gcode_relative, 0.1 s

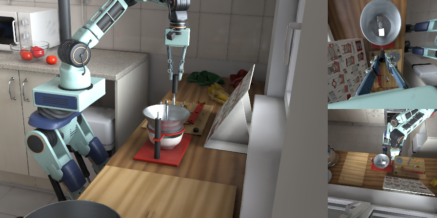R 476 -9 274, 0 0 -100, -98 -19 0, 21. Base. Camera 794 -1444 663, -23 91 -34, 97 26 3

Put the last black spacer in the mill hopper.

G91 G1 X0.5 Y-0.4 Z-4.7 A0.0 B0.0 C0.0 S12.1
